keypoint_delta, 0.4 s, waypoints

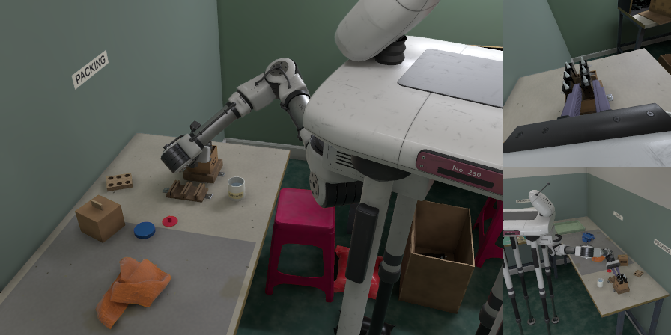R -170 788 1233, 20 42 88, 97 1 -22, 22. Base. Camera 915, -1 57 82, 100 2 0

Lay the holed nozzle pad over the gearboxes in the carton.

R484453494529521486525521473
